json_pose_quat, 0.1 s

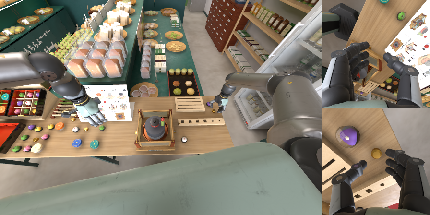R 518 -553 58, -4 -3 -100, -64 -76 5, 41, tips 0 -30 145, 23 28 147, 0 29 147, -23 28 147. L 447 249 307, -1 0 -100, 94 34 -1, 31, tips 0 25 145, 23 -24 146, 0 -24 146, -23 -23 146. Base. Camera 126 -15 806, 54 -11 -84, -19 -98 0
{"right": {"position": [0.518, -0.553, 0.058], "rotation": [0.021, 0.939, -0.343, -0.011], "gripper": 0.041, "thumb": [0.000, -0.030, 0.145], "index": [0.023, 0.028, 0.147], "middle": [0.000, 0.029, 0.147], "ring": [-0.023, 0.028, 0.147]}, "left": {"position": [0.447, 0.249, 0.307], "rotation": [0.002, -0.573, -0.819, 0.004], "gripper": 0.031, "thumb": [0.000, 0.025, 0.145], "index": [0.023, -0.024, 0.146], "middle": [0.000, -0.024, 0.146], "ring": [-0.023, -0.023, 0.146]}, "base": [0.000, 0.000, 0.000]}

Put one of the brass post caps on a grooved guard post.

{"right": {"position": [0.521, -0.557, 0.054], "rotation": [0.020, 0.941, -0.338, -0.008], "gripper": 0.042}, "left": {"position": [0.446, 0.250, 0.307], "ring": [-0.023, -0.023, 0.147]}}
